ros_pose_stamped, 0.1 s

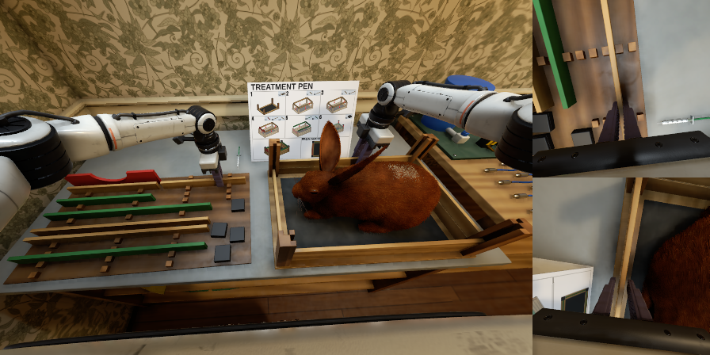R 609 -372 862, 0 0 -100, -100 0 0, 26. L 569 145 824, 0 0 -100, 100 3 0, 9. Base. Head -3 50. Camera 147 -4 1341, 64 -3 -77, -5 -100 0
right_pose: {position: {x: 0.6087, y: -0.3723, z: 0.8621}, orientation: {x: -0.706, y: 0.708, z: 0.002, w: 0.000}}
right_gripper: {position: 0.0263}
left_pose: {position: {x: 0.5694, y: 0.1449, z: 0.8242}, orientation: {x: -0.698, y: -0.716, z: -0.002, w: 0.001}}
left_gripper: {position: 0.0091}
base: {forward: 0.0000, left: 0.0000, turn_left: 0.000}
head: {pan: -0.053, tilt: 0.871}

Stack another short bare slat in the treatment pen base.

right_pose: {position: {x: 0.6087, y: -0.3723, z: 0.8681}, orientation: {x: -0.706, y: 0.708, z: 0.003, w: 0.001}}
left_pose: {position: {x: 0.5694, y: 0.1449, z: 0.8292}, orientation: {x: -0.698, y: -0.716, z: -0.002, w: 0.000}}
left_gripper: {position: 0.0003}
base: {forward: -0.0003, left: 0.0000, turn_left: 0.000}
head: {pan: -0.051, tilt: 0.869}
